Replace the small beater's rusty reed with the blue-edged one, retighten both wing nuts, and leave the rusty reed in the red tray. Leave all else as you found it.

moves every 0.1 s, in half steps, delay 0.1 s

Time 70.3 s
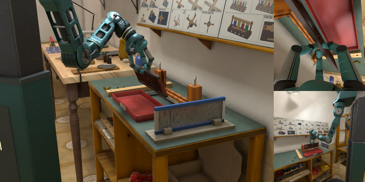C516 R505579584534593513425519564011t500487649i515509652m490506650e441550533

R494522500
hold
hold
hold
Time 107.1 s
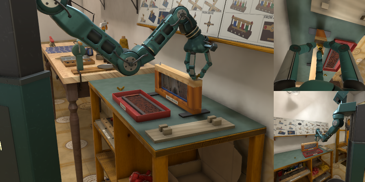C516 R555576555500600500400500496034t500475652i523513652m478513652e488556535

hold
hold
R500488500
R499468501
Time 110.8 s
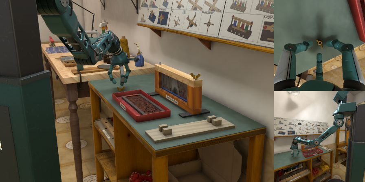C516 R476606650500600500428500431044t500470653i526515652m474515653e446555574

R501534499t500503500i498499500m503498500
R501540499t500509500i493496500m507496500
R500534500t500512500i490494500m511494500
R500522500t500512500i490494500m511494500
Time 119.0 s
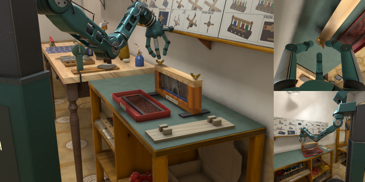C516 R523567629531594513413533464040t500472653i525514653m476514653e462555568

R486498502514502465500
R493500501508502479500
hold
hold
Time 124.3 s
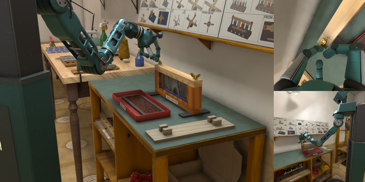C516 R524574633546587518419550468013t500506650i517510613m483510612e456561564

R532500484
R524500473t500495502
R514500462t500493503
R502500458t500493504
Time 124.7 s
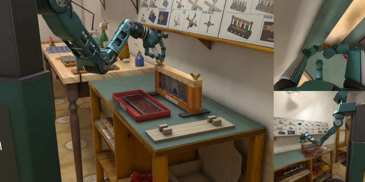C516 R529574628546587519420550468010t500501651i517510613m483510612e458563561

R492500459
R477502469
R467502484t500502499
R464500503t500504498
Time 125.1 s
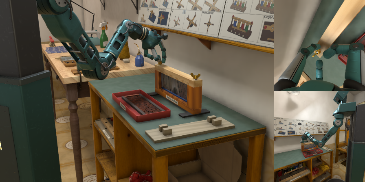C516 R525575622546587519420550468013t500495655i517510613m483510612e455567556

R468500516t500505498
R475500529t500506497
R484500536t500506497
R497500541t500506497
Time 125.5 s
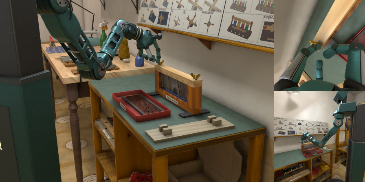C516 R521575626546587518419550468010t500500653i517510613m483510612e453566559

R509500540
R523500528
R531500513t500498501
R522500504
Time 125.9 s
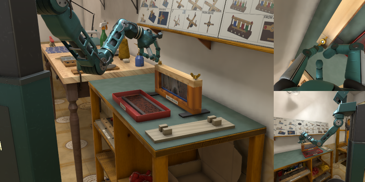C516 R525575632546587518419550468013t500505650i517510613m483510612e455562563

Rt500496502
R503502500t500495503
Rt500494503
Rt500493503
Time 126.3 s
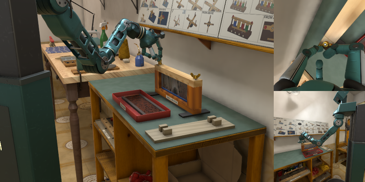C516 R525575632546587519420550468012t500503651i517510613m483510612e456562563

Rt500493503
Rt500494503
hold
hold
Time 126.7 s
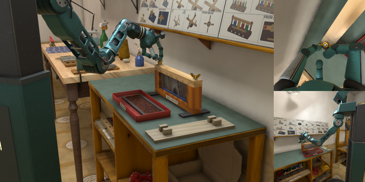C516 R525575632546587519420550468010t500499653i517510613m483510612e456562563

hold
R514500495t500498501
R526500487
R525500474t500499501
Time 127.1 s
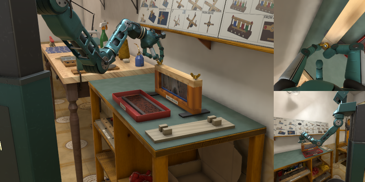C516 R527575631546587519420550468011t500498653i517510613m483510612e457561563

R516500464
R502500460
R489500464t500501500
R476500473t500502499
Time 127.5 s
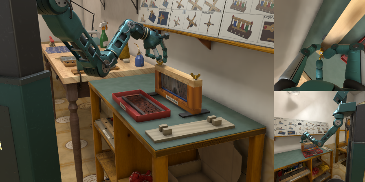C516 R528575624546587519420550468012t500496655i517510613m483510612e457565558

R468500486t500503498
R466500501t500504498
R468502513t500505497
R475500526t500506496
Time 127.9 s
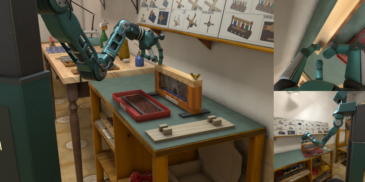C516 R522575623547587518420550468012t500496655i517510613m483510612e453567557

R483500537t500507496
R497500541t500506497
R509500540
R523500531
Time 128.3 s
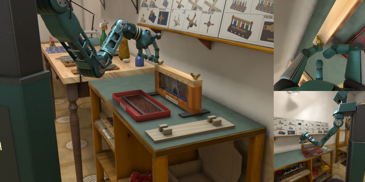C516 R521575630546587518419550468013t500505650i517510613m483510612e454564562

R532500517t500498501
R535500500t500496502
R533502486t500495503
R525502474t500494504
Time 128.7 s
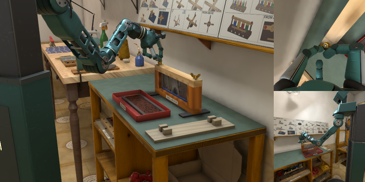C516 R527575632546587519419550468013t500505650i517510613m483510612e457561563

R517500463t500493504
R503500459t500494503
R491500460
R477502469
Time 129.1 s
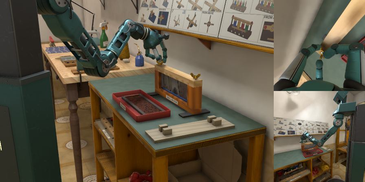C516 R528575623546587519420550468012t500496655i517510613m483510612e457565558

R470500482t500502499
R465500500t500503499
R467500514t500505498
R476500527t500506497
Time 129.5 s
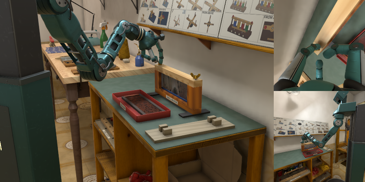C516 R522575623546587518420550468013t500495655i517510613m483510612e453567557

R487500533t500506497
R492498521t500506497
R491494508
R493496504
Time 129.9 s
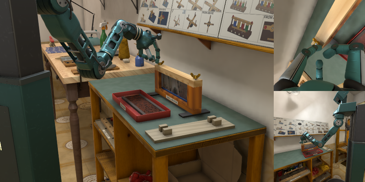C516 R520575626546587519419550468011t500502652i517510613m483510612e453566559

Rt500499500
Rt500498501
Rt500497501
hold
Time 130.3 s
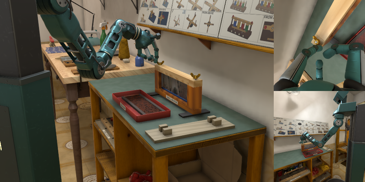C516 R520575627546587519420550468010t500501652i517510613m483510612e453566559

Rt500498501
R500488500t500498501
R503468497
R514462479500506500500t500498501
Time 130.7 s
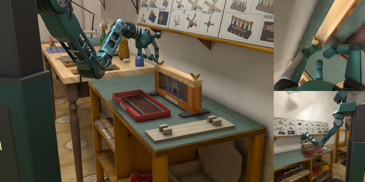C516 R520571626546587519420550468010t500500652i517510613m483510612e453565560

R532478449500514500500t500500501
R546492423500520500500t500501500
R555498409500522500500
R558500404500524500500
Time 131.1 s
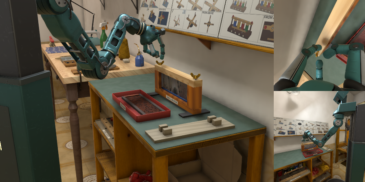C516 R529568612548587513416550479010t500500653i517510613m483510612e457566556

R556500401500524500500
R550502400499524499500
R548500402499524499500
R546500399499524501500
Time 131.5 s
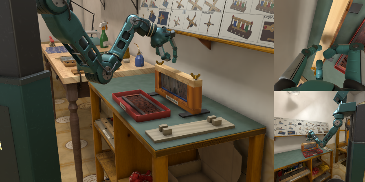C516 R540568590550586504414550494010t500500653i517510613m483510612e461569548

R543500396499524501500
R540500399499524499500
R538498403499522499500
R531500418500518500500
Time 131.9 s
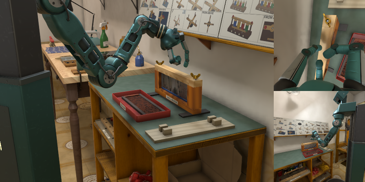C516 R549568567550587495414550509010t500500653i517510613m483510612e465570541

R523500439500514500500
R514500462500510500500
hold
R500500497
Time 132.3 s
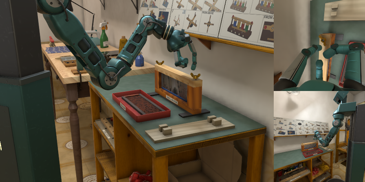C516 R552568558549587492415550515010t500500653i517510613m483510612e467570538

hold
hold
R496502487
R491506476
R490512468
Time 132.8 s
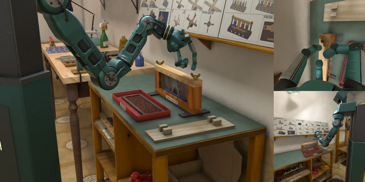C516 R552569556549587492415550515010t500500653i517510613m483510612e466571536

R489514470
R492520480
R496522493
R496516504
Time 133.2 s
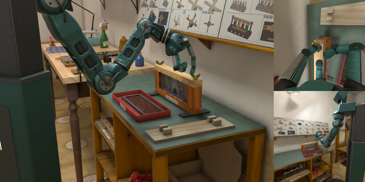C516 R550572551549587492415550515010t500500653i517510613m483510612e463574533

R492506512
R496500525
R504500534
R517500533
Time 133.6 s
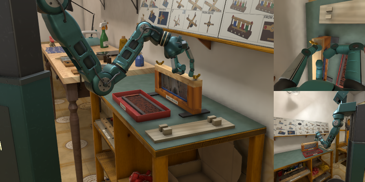C516 R549574556549587492415550515010t500500653i517510613m483510612e463574535

R527500530
R535500517
R537502502t500498501
R530502486t500497501
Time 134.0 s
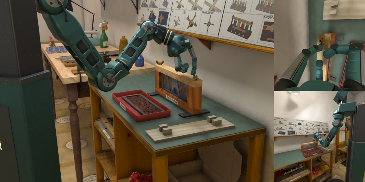C516 R555574560549587492415550515011t500503651i517510613m483510612e467571537

R522500474t500496502
R510500464t500495502
R499500460
R485500462
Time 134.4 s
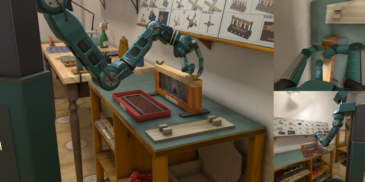C516 R558574554549587492415550515010t500500652i517510613m483510612e468571534

R473500470
R465502483
R465502497
R468500513t500503499
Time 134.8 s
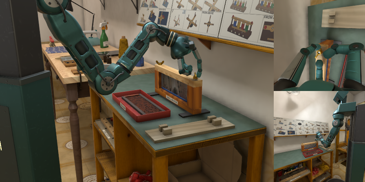C516 R553574549549587492415550515013t500495654i517510613m483510612e463574532

R476500524
R488500535t500505498
R501500540t500506497
R514500539t500507497
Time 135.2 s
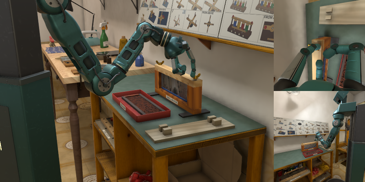C516 R549574554549587492415550515012t500496654i517510613m483510612e462574534

R525500534t500505497
R534500520t500502499
R538502503
R533502486t500497502
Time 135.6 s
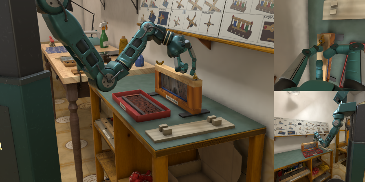C516 R554574560549587492415550515013t500505650i517510613m483510612e467571537

R524500476t500496503
R512500465t500495503
R499500460t500494503
R486500461t500494503
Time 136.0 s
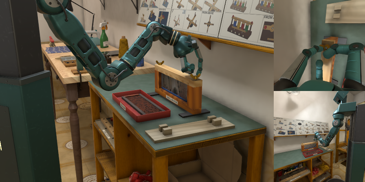C516 R558574555549587492414550515012t500503651i517510613m483510612e468571534

R473502468
R466502480
R463500495
R468500513t500503498
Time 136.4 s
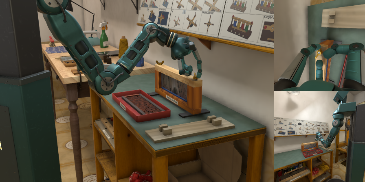C516 R553574549549587492415550515013t500495655i517510613m483510612e463574532

R476500524t500504498
R488500535t500506497
R501500540t500506497
R514500539t500506497
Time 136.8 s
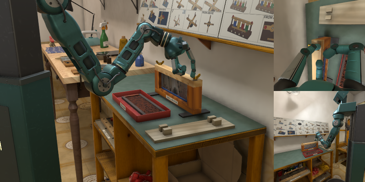C516 R549575554549587492415550515011t500497654i517510613m483510612e462574534

R524500532t500504497
R532500517t500501499
R532500503
R523500495
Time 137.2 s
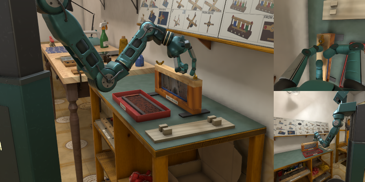C516 R554574559549587492415550515013t500505649i517510613m483510612e466571537

Rt500497502
Rt500496503
Rt500495503
R504502499t500494504
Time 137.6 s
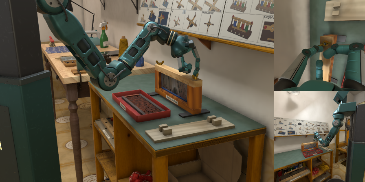C516 R556574559549587492415550515012t500504650i517510613m483510612e467571537

R513502491t500493504
R519502480t500493504
R514500468
R500500462t500496502
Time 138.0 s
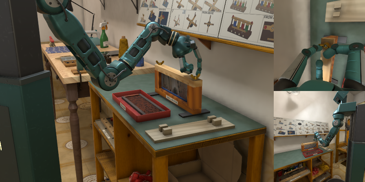C516 R558575556549587492415550515010t500499653i517510613m483510612e468571535

R485500462
R475500469
R468500483t500501499
R465502497
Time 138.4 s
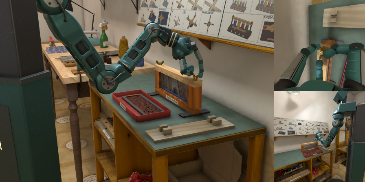C516 R555574549549587492415550515013t500495655i517510613m483510612e464574532

R468502513t500504498
R475500523t500505497
R486500535t500506497
R501500540t500507496
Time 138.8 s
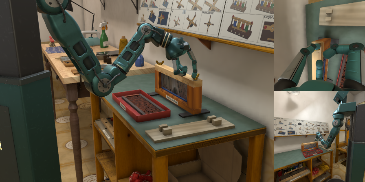C516 R549575552549587492415550515013t500495655i517510613m483510612e462574533

R514500539t500507497
R525500534t500505497
R533500521t500502499
R537500505t500499501
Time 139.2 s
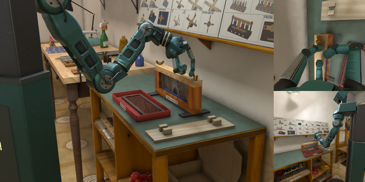C516 R552575559549587492415550515012t500504650i517510613m483510612e465572537

R533500489
R525502477t500496503
R513502467t500495503
R502502460t500494503
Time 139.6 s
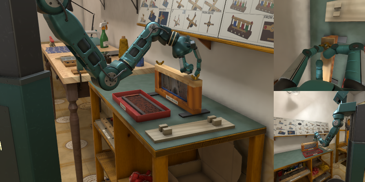C516 R558575557549587492415550515013t500505650i517510613m483510612e468571535

R486500461t500494503
R475500466t500495502
R467500479t500498501
R464500493t500501500
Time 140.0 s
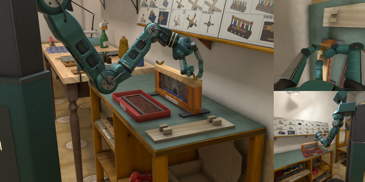C516 R555575550549587492415550515012t500496654i517510613m483510612e464574532

R467500511t500503499
R475500523t500505498
R489500532t500506497
R501500534t500506497
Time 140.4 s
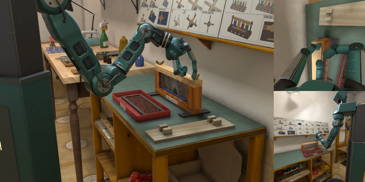C516 R549575553549587492415550515012t500496655i517510613m483510612e462574533

R500498524t500506497
R497492508t500505497
R496480504500498500500
R499468501t500500499
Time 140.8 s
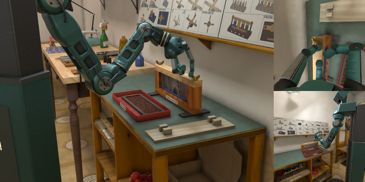C516 R549574555549587492415550515011t500502652i517510613m483510612e463574535

R500466500t500498501
R501470499
R501482499
hold
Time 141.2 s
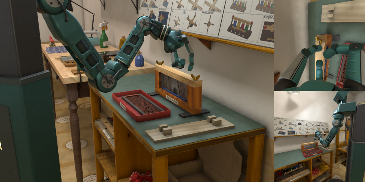C516 R549567556549587492415550514010t500501652i517510613m483510612e466572537

hold
hold
R500500500t500495502i501501504m499501504
Rt500475508i509505522m491505522
Rt500451509i530517538m470517538
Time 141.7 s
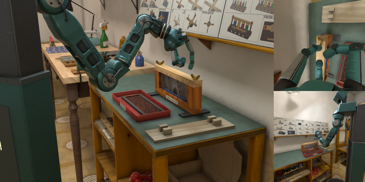C516 R549567555549587492415550515012t500498653i517510615m483510615e466571537

Rt500432501i544526535m456526535
Rt500441494i547527519m453527519
Rt500460491
Rt500482494i515509499m485509499
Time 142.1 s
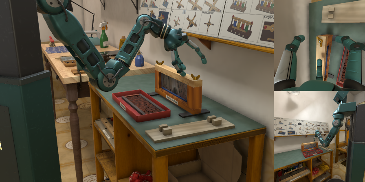C516 R549567555549587492415550514130t500427657i564537654m436537654e466571537

Ri505503499
hold
R504500499501502510500t500506500i495497500m505497500
R514500498506502527500t500512500i490494500m510494500
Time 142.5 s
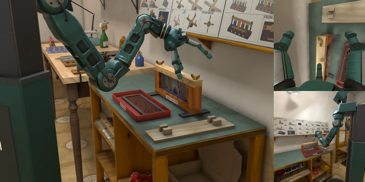C516 R549567555548587492414549515148t500416652i573542653m427542653e467571537

R523502495508502541500t500513500m510494500
R527502494509504551500t500509499i491495499m509495499
R527500494509504551500t500506500i491495500m509495500
R522498494509502546500t500504500i491495500m509495500
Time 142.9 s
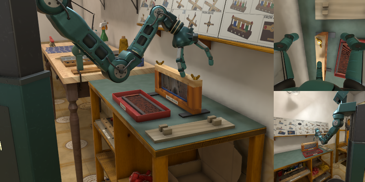C516 R553568555518598496404519519123t500430652i561535653m440535653e484558539

R513500496507502531500t500505500i490494500m510494500
R506498497t500506500i490494500m510494500
Rt500507500i490494500m510494500
Rt500508500i490494500m510494500
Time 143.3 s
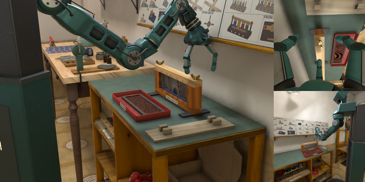C516 R555568554499600500402500521101t500437652i549528653m451528653e491552538

Rt500508500i490494500m510494500
Rt500509500i490494500m510494500
Rt500509500i490494500m511494500
Rt500509500i489494500m511494500
